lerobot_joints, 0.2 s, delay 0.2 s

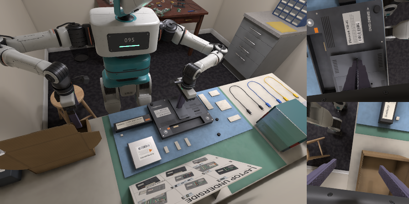R joints 103 73 -99 127 -85 91 -41, 350 -300 977, 0 0 -100, 100 9 0, 128. L joints 68 58 -69 122 -99 98 -23, 379 242 928, 0 0 -100, -100 -9 0, 4. Torso joints 385. Base. Camera 850 -126 1631, -58 25 -77, 28 95 9
{"right_j1.pos": 102.7, "right_j2.pos": 72.9, "right_j3.pos": -98.6, "right_j4.pos": 127.4, "right_j5.pos": -85.0, "right_j6.pos": 90.5, "right_j7.pos": -40.9, "right_grip.pos": 100, "left_j1.pos": 68.1, "left_j2.pos": 58.2, "left_j3.pos": -69.2, "left_j4.pos": 122.3, "left_j5.pos": -98.6, "left_j6.pos": 97.5, "left_j7.pos": -23.3, "left_grip.pos": 3, "t1.pos": 385.2, "forward.pos": 0.0, "left.pos": 0.0, "turn_left.pos": 0.0}

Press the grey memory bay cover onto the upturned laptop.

{"right_j1.pos": 102.7, "right_j2.pos": 72.9, "right_j3.pos": -98.6, "right_j4.pos": 127.4, "right_j5.pos": -85.0, "right_j6.pos": 90.5, "right_j7.pos": -40.9, "right_grip.pos": 100, "left_j1.pos": 66.7, "left_j2.pos": 58.4, "left_j3.pos": -69.9, "left_j4.pos": 122.2, "left_j5.pos": -100.2, "left_j6.pos": 96.1, "left_j7.pos": -23.6, "left_grip.pos": 0, "t1.pos": 385.2, "forward.pos": 0.0, "left.pos": 0.0, "turn_left.pos": 0.0}
